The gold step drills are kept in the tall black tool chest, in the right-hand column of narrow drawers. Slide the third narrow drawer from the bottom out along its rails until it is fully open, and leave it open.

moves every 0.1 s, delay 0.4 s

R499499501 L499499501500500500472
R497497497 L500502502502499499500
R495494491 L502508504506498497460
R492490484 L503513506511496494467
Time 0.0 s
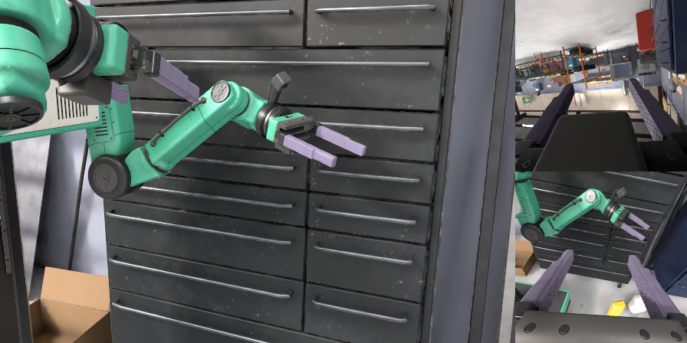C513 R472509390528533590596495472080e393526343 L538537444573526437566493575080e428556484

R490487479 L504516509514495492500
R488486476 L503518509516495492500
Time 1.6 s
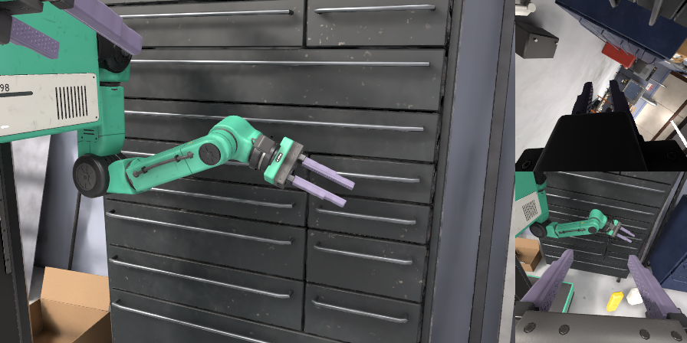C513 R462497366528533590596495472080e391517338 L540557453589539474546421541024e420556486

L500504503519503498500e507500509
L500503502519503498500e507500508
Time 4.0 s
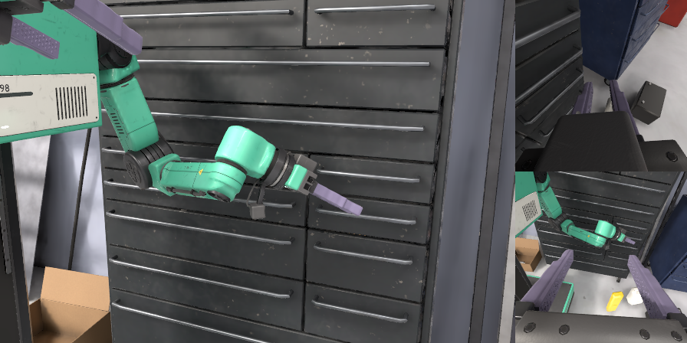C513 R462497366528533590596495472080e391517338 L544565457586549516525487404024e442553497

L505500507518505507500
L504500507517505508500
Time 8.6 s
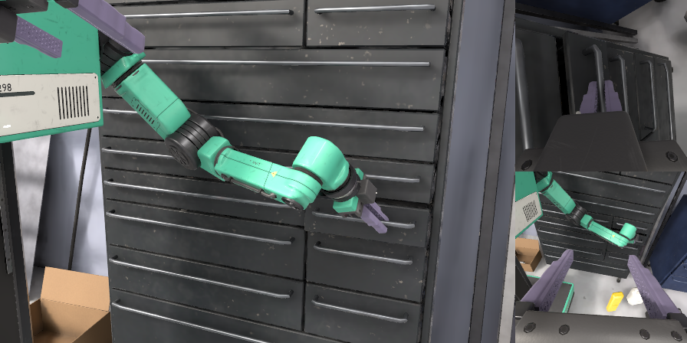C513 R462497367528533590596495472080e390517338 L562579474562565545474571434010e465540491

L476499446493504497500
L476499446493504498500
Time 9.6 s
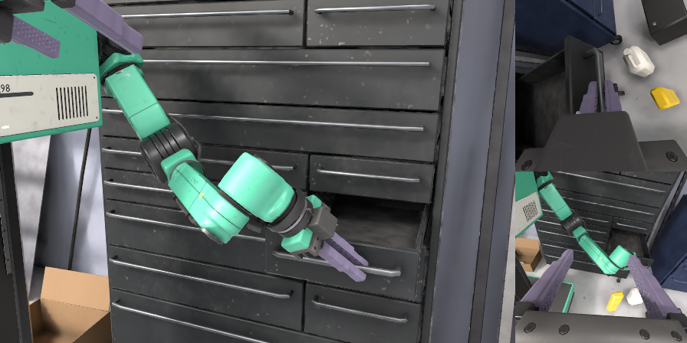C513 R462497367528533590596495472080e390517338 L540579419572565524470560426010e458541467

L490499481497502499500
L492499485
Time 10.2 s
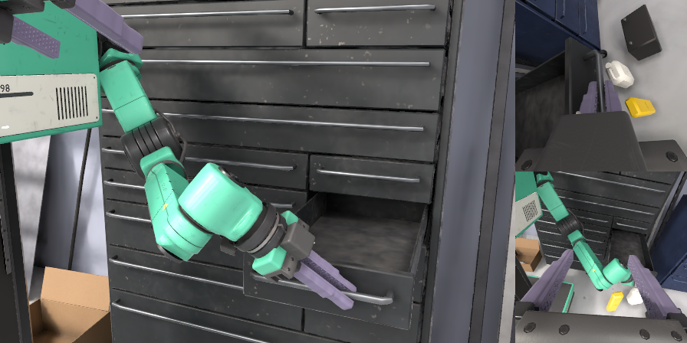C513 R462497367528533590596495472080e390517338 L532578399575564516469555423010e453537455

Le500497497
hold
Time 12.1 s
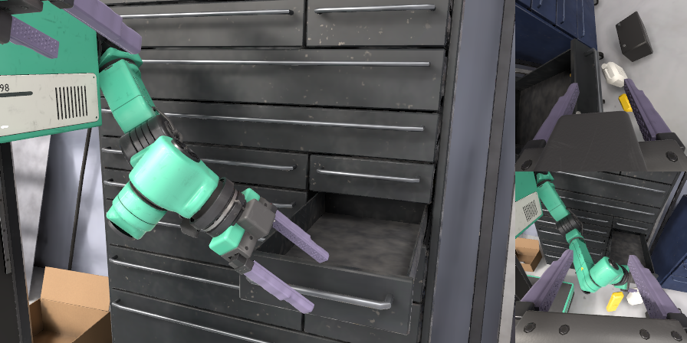C513 R462497367528533590596495472080e390517338 L518568393575564514468554422077e453536454

hold
hold
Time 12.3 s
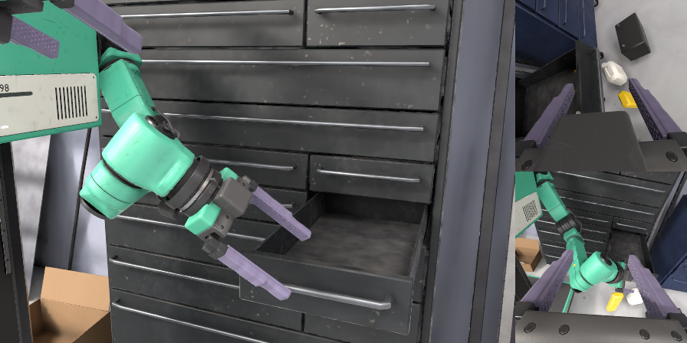C513 R462497366528533590596495472080e390517338 L512561391576564514468554423080e454536454

R499499502
hold
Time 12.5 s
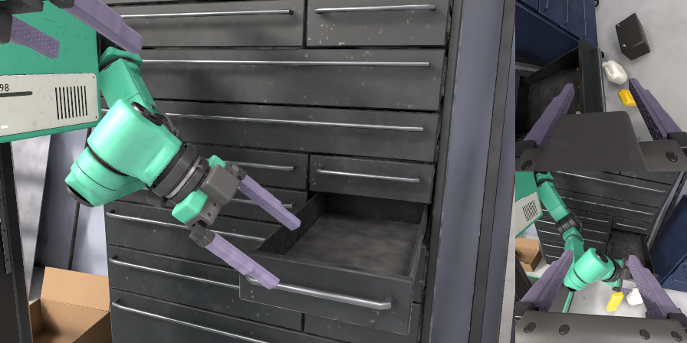C513 R462497366528533590596495472080e390517338 L510558391575564514468555423080e454535453

hold
hold
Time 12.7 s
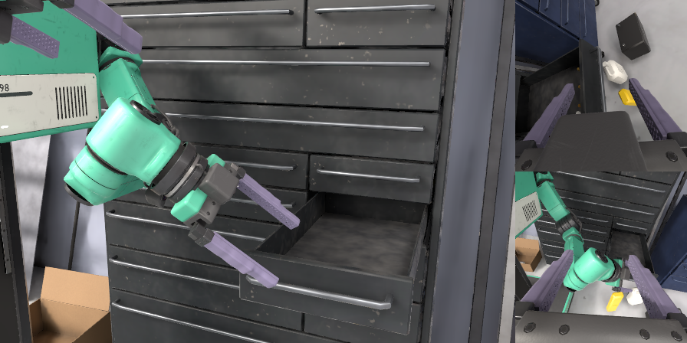C513 R462497366528533590596495472080e390517338 L510558391575564514468555423080e454535453

hold
hold
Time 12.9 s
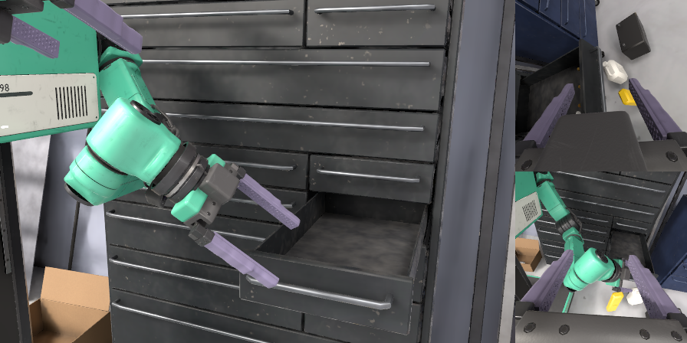C513 R462497367528533590596495472080e390517338 L510558391575564514468555423080e454535453

hold
hold
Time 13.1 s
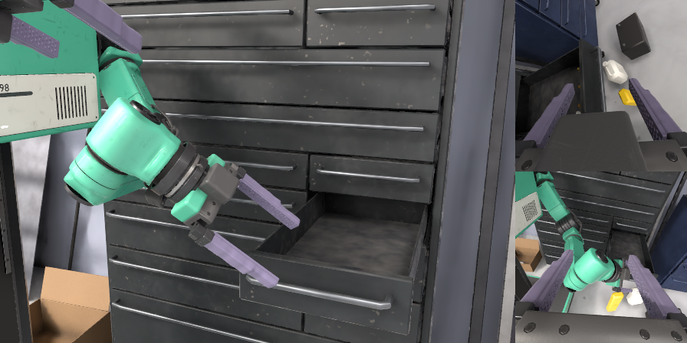C513 R462497367528533590596495472080e390517338 L510558391575564514468555423080e454535453

hold
hold
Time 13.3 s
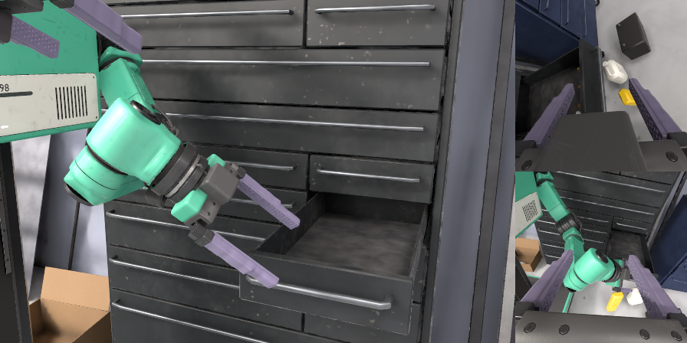C513 R462497367528533590596495472080e390517338 L510558391575564514468555423080e454535453

done
